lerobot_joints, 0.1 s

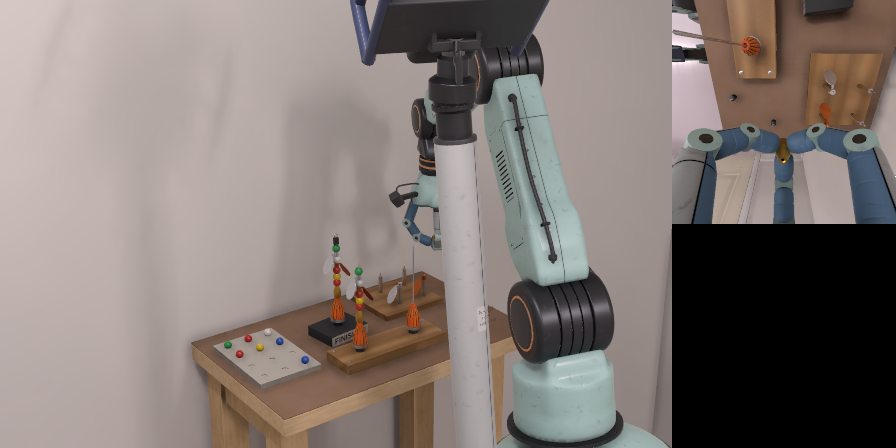R joints 21 20 97 3 56 9, 461 -173 155, 1 -1 -100, 86 -51 1, 9, tips 0 -13 132, 10 6 132, -11 6 132. Torso joints 283. Base. Camera -991 1041 937, 77 -53 -36, -57 -82 -2
{"j1.pos": 20.6, "j2.pos": 19.9, "j3.pos": 96.7, "j4.pos": 2.9, "j5.pos": 55.9, "j6.pos": 8.6, "grip.pos": 6, "thumb_x.pos": 0.0, "thumb_y.pos": -13.1, "thumb_z.pos": 131.9, "index_x.pos": 10.5, "index_y.pos": 5.8, "index_z.pos": 132.1, "middle_x.pos": -11.0, "middle_y.pos": 6.3, "middle_z.pos": 132.0, "t1.pos": 282.6, "forward.pos": 0.0, "left.pos": 0.0, "turn_left.pos": 0.0}

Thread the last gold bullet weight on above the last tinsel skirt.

{"j1.pos": 17.3, "j2.pos": 14.2, "j3.pos": 100.5, "j4.pos": 2.5, "j5.pos": 58.0, "j6.pos": 12.1, "grip.pos": 0, "thumb_x.pos": 0.0, "thumb_y.pos": -10.3, "thumb_z.pos": 130.3, "index_x.pos": 6.1, "index_y.pos": 2.3, "index_z.pos": 129.1, "middle_x.pos": -6.6, "middle_y.pos": 3.8, "middle_z.pos": 129.4, "t1.pos": 282.5, "forward.pos": 0.0, "left.pos": 0.0, "turn_left.pos": 0.0}
